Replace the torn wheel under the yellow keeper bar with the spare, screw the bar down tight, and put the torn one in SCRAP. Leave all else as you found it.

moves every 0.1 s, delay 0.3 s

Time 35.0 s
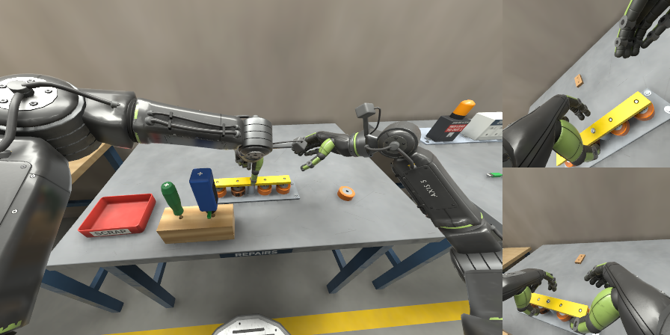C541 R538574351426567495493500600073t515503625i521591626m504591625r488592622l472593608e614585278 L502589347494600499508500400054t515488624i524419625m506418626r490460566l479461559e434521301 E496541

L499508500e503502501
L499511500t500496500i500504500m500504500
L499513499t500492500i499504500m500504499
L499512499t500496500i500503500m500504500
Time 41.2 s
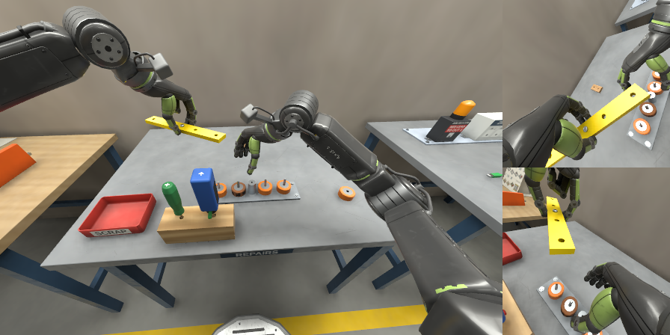C541 R494578347472595487455499589070t515505625i521589626m504589625r488590622l472592608e581573309 L452551353496600502453500412026t515473624i524433625m506433625r490457556l478458551e392522278 E496541

R498504498 L496501500
hold
hold
hold
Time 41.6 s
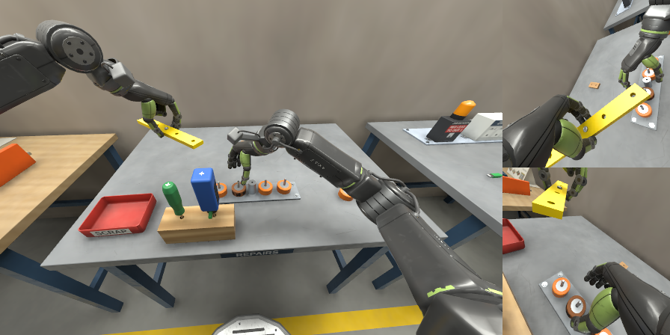C541 R490587347477597487451500587070t515505625i521589626m504589625r488590622l472592608e578576309 L442554354496600503442500418026t515473624i524433625m506433625r490457556l478458551e388527275 E496541

hold
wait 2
R503499500 L503497499
hold
hold
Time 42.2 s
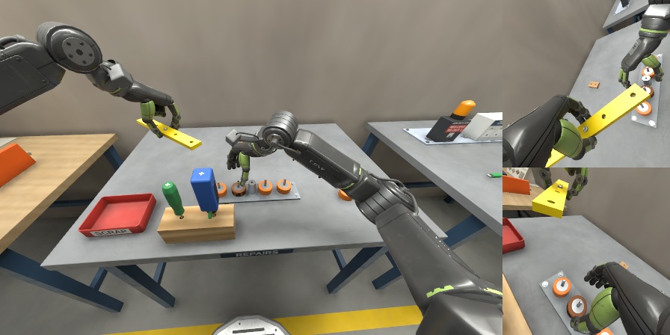C541 R489587347477597487451500587070t515505625i521589626m504589625r488590622l472592608e577576310 L441555355495600503442500419026t515473624i524433625m506433625r490457556l478458551e388527275 E496541

hold
R501502499
R502506499
R502512500
R502517500
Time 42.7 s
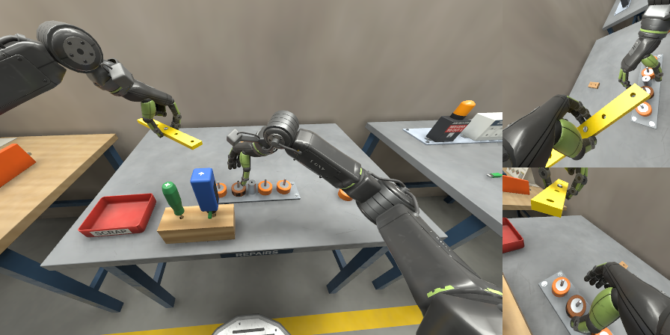C541 R490587347477597487451500587070t515505625i521589626m504589625r488590622l472592608e578576309 L442554355495600503442500419026t515473624i524433625m506433625r490457556l478458551e388527275 E496541

R502521500
R502523499t500503500i500497500m500496500r500497500l500497501
R502520499t500504500i500499500m500499500
R501516499t500503500i500497500m500497500r500497500e500512495
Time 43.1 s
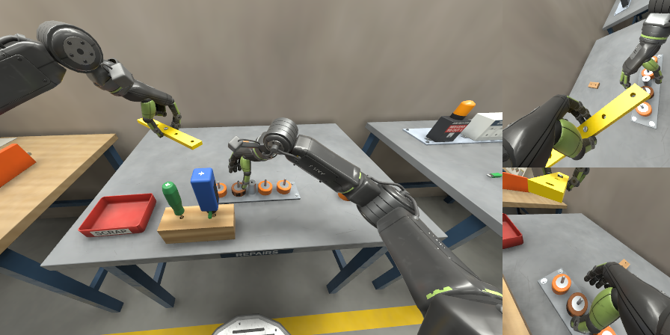C541 R490593348477597487451500587070t515505625i521589626m504589625r488590622l472592608e579579308 L442554355495600503442500419026t515473624i524433625m506433625r490457556l478458551e388527275 E496541

R500510499t500505500
R500506499t500503500i500497500m500495500r500496500l500494500
R501502499t500504500i500496500m500495500r500495500
R501501499t500504500i500496500m500495500r500495500l500495500
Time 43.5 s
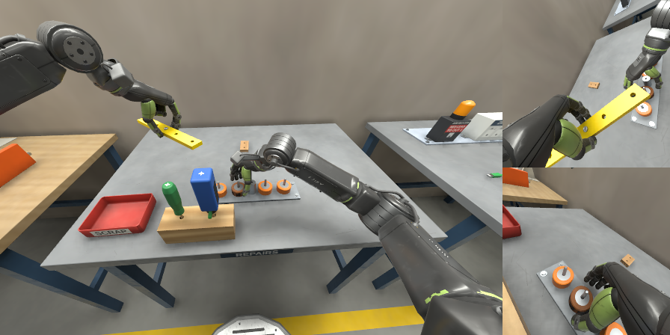C541 R491602348477597487451500587065t515508625i521587626m504587625r488587622l472589609e580583306 L442554355495600503442500419026t515473624i524433625m506433625r490457556l478458551e388527275 E496541

R501500499i500496500m500495500r500495500l500495500
Rt500504500i500495500m500495500r500495500l500494500
Rt500504500m500495500r500495500
Rt500504500i500495500m500495500r500495500l500495500
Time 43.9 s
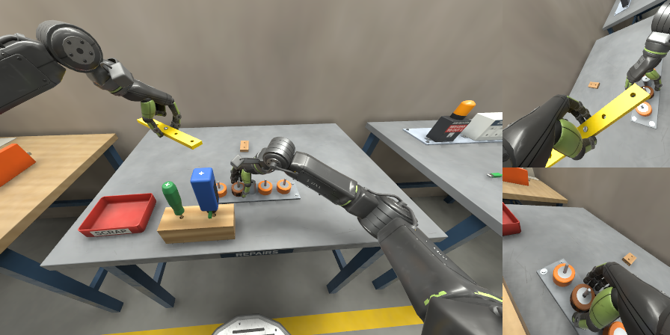C541 R491604348477597487451500587056t515512625i521583626m504582625r488582622l472583609e580585305 L442554355495600503442500419026t515473624i524433625m506433625r490457556l478458551e388527275 E496541

Rt500504500i500495500m500495500r500495500l500494500
Rt500499500i500494500m500500499r500495500
Rt500506499i500497499m500498499l500499500
Rt500513498i500495499m500497499
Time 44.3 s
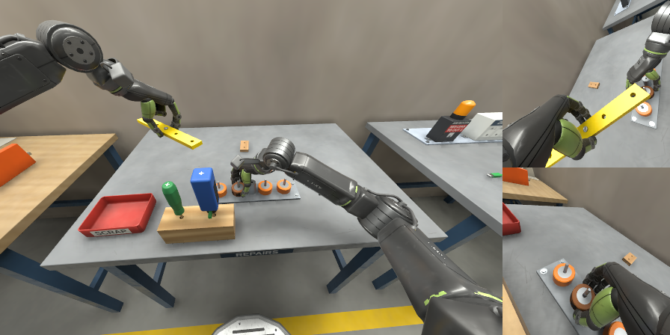C541 R491604348477597487451500587047t515516625i521578626m504577626r488576622l472577609e580585305 L442554355495600503442500419026t515473624i524433625m506433625r490457556l478458551e388527275 E496541

Rt501519496i500492498m500495499l500501500
Rt501517497
Rt501517497i499489499m500493499r500498500l500498500
hold
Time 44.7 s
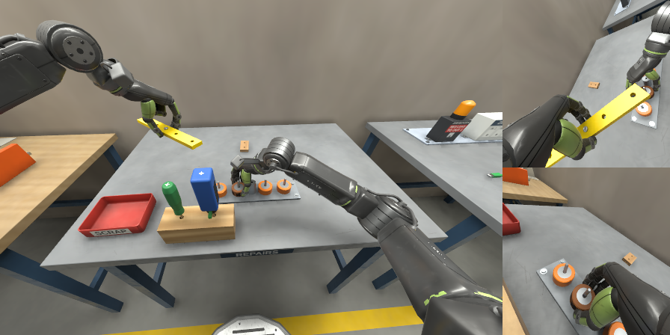C541 R491604348477597487451500587045t515517624i521577625m504576625r488572622l472573609e580585305 L442554355495600503442500419026t515473624i524433625m506433625r490457556l478458551e388527275 E496541

R501498500
R501496499i500489498
R501492499
R501486499
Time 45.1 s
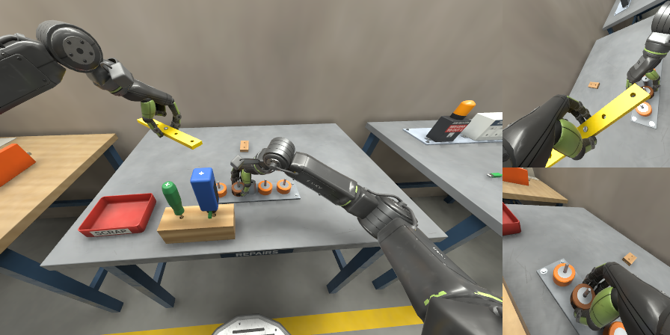C541 R491604348477597487451500587043t515519624i521577626m504576625r488570622l472572609e580585305 L442554355495600503442500419026t515473624i524433625m506433625r490457556l478458551e388527275 E496541

R501481499
R501476499
R501473500
R501472500
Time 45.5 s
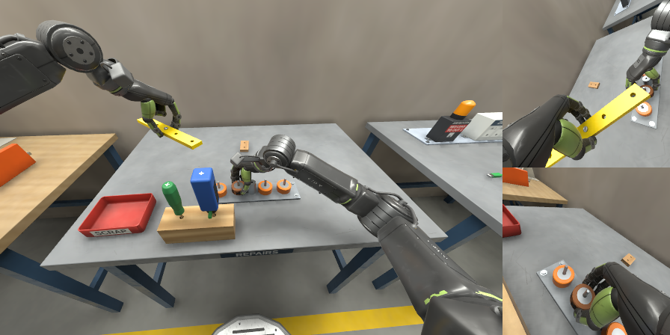C541 R491601348477597487451500587043t515518624i521576626m504576626r488570622l472571609e580583306 L442554355495600503442500419026t515473624i524433625m506433625r490457556l478458551e388527275 E496541

R500473502
R498474509
R495476517500501500500
R494483525500502499500
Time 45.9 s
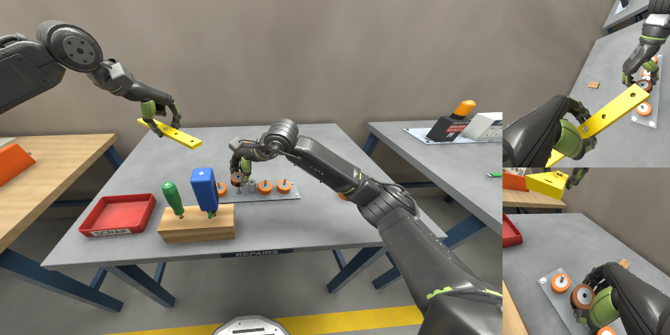C541 R491591348477597487451500587043t515518624i521576626m504576626r488570622l472571609e579577309 L442554355495600503442500419026t515473624i524433625m506433625r490457556l478458551e388527275 E496541

R494493532500503499500e480493506
R496508534500503500500e482499504
R499522533500502500500e487505501
R502532529500502500500
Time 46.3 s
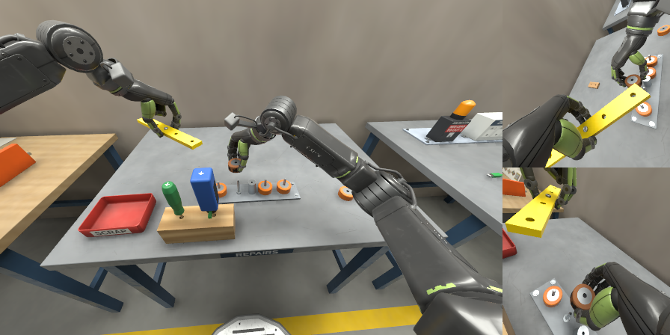C541 R488581355478597487453501588043t515518624i521576626m504576626r488570622l472571609e573570312 L442554355495600503442500419026t515473624i524433625m506433625r490457556l478458551e388527275 E496541

R503538524500502500500
R503538517500502500500
R503533511
R502525505
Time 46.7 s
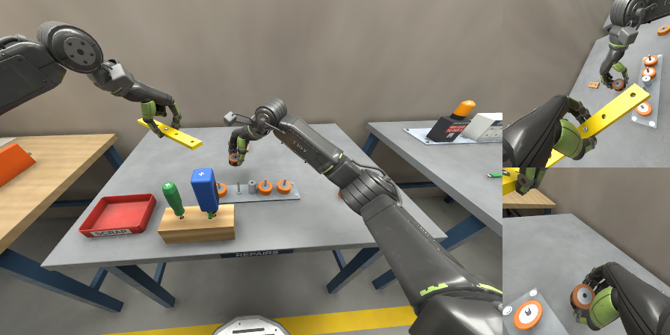C541 R487590369478597487455502589043t515518624i521576626m504576626r488570622l472571609e567572313 L442555354495600503442500419026t515473624i524433625m506433625r490457556l478458551e388527275 E496541

R501517501
R501508499
R501504499t501513498i499493499m500495499
Rt500504500i500497500m500498500
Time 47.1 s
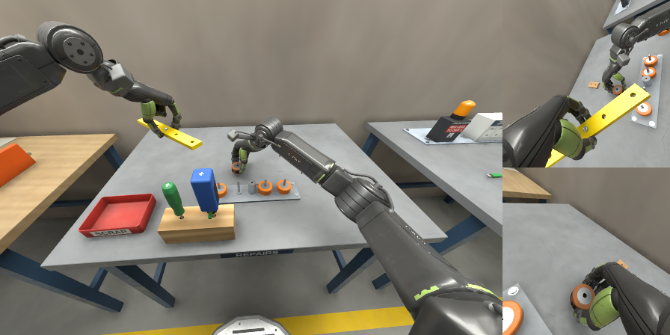C541 R488604375478597487457503590043t515518624i521576626m504576626r488570622l472571609e566577311 L442555354495600503442500419026t515473624i524433625m506433625r490457556l478458551e388527275 E496541

Rt500499500i500501500m500501500r500501500l500501500
Rt500497500i500503500m500503500r500504500l500504500
Rt500496500i500505500m500506500r500506500l500506500
Rt500490500i500511500m500510500r500513500l501514500
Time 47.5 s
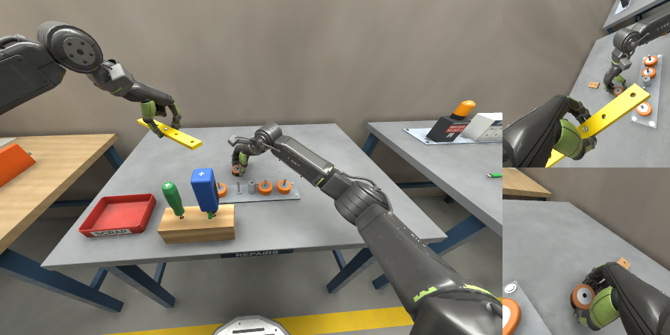C541 R488607375478597487457502590044t515518624i521577626m504576626r488570622l472571609e566579311 L442554354495600503442500419026t515473624i524433625m506433625r490457556l478458551e388527275 E496541

R501499499t500492500i500507500m500508500r500513500
Rt500495500m500504500r500510500
Rl500502500
Rl500502500
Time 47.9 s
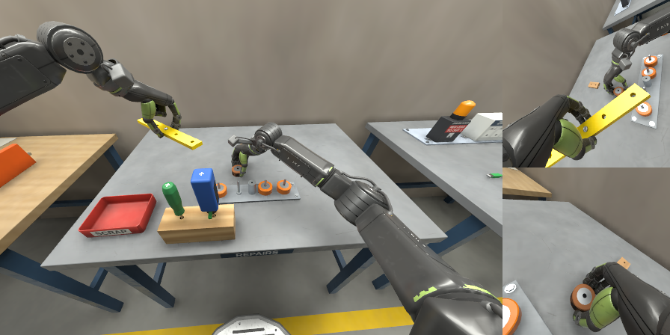C541 R488607375478597487457502590055t515513625i521582626m504582626r488576622l472579609e566579311 L442555354495600503442500419026t515473624i524433625m506433625r490457556l478458551e388527275 E496541

hold
hold
R501495499t500495500i500505500m500505500r500506500l500503499 Lt504467487m500518492
R501490499
R502483499
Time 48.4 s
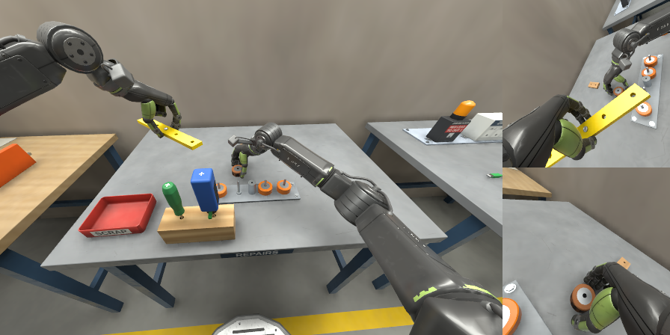C541 R488607375478597487457502590064t515507625i521586626m504586626r488586622l473588609e566579311 L442555354495600503442500419026t515473624i524433625m506433625r490457556l478458551e388527275 E496541

R504477498501501500500
R510471497504502501500e509495500
R518470496507503502500
R527471494511505503500
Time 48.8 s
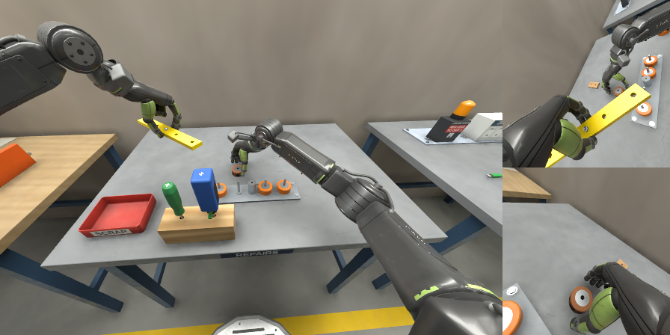C541 R488603375478597487457502590073t515503625i521591626m504591626r488592622l473591608e566577312 L442555354495600503442500419026t516474624i524433625m507433625r490457556l478458551e388527275 E496541

R535471492513507503500
R541473491514507503500
R543475490514508504500
R545478489512508504500
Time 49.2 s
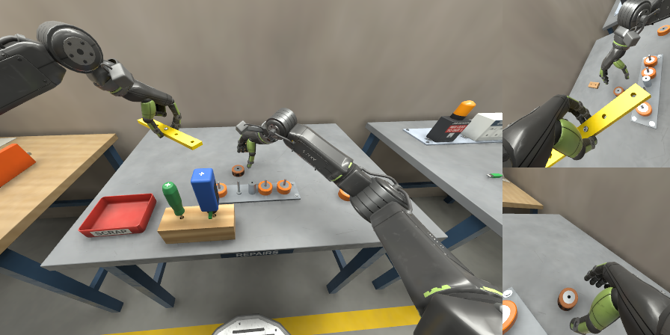C541 R497590374474597501463489592074t515503625i521591626m504591626r488592622l473591608e575575310 L442554354495600503442500419026t516474624i524433625m507433625r490457556l478458551e388527275 E496541

R546481488511508504500e539506475
R547485487509509505500e536506473
R547488486506509505500
R547492486503508504500
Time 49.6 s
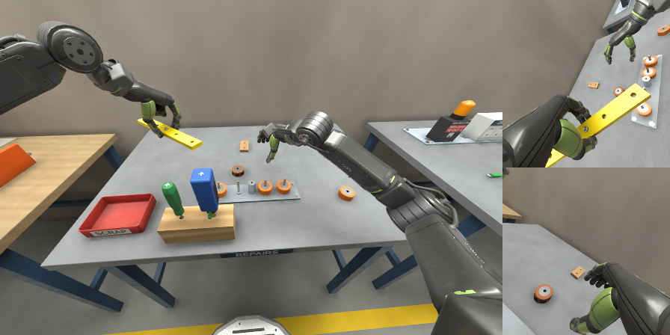C541 R515580371471593524475469592074t515503625i521591626m504591626r488592622l473591608e593576303 L442554355495600503442500419026t516474624i524433625m507433625r490457556l478458551e388527275 E496541

R548496485501508504500
R547501484499509503500
R546504484496509503500
R545508484494509503500
